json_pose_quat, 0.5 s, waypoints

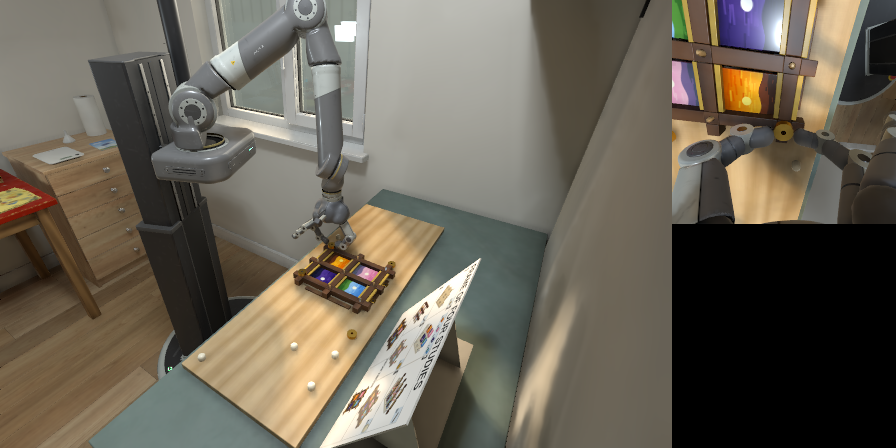R 444 20 62, 0 0 -100, -95 31 0, 23, tips 0 -25 158, 30 125 157, 0 22 160, -30 125 157. Base. Camera 622 -885 729, -15 83 -54, 98 19 1
{"arm": {"position": [0.444, 0.020, 0.062], "rotation": [0.001, -0.587, 0.810, -0.002], "gripper": 0.023, "thumb": [0.000, -0.025, 0.158], "index": [0.030, 0.125, 0.157], "middle": [0.000, 0.022, 0.160], "ring": [-0.030, 0.125, 0.157]}, "base": [0.000, 0.000, 0.000]}

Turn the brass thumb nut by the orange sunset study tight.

{"arm": {"position": [0.444, 0.019, 0.062], "rotation": [0.000, -0.915, 0.404, 0.001], "thumb": [0.000, -0.024, 0.158], "middle": [0.000, 0.023, 0.160]}}
